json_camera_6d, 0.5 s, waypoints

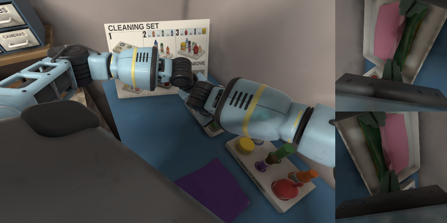R 196 26 561, 50 30 81, 74 -64 -22, 2. L 146 -58 625, 51 30 81, -74 64 22, 2. Base. Head 36 52. Camera 481, 0 -62 -79
{"right": {"position": [0.196, 0.026, 0.561], "rotation": [-0.451, -0.708, 0.543, 0.739, -0.637, -0.217], "gripper": 0.002}, "left": {"position": [0.146, -0.058, 0.625], "rotation": [0.445, 0.710, -0.546, -0.739, 0.635, 0.223], "gripper": 0.002}, "base": [0.000, 0.000, 0.000], "head": [0.629, 0.908]}

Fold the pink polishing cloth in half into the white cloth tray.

{"right": {"position": [0.191, 0.032, 0.563], "rotation": [-0.452, -0.708, 0.543, 0.739, -0.638, -0.217], "gripper": 0.000}, "left": {"position": [0.140, -0.053, 0.628], "rotation": [0.447, 0.708, -0.546, -0.736, 0.638, 0.225], "gripper": 0.000}, "base": [-0.001, 0.000, 0.000], "head": [0.627, 0.908]}
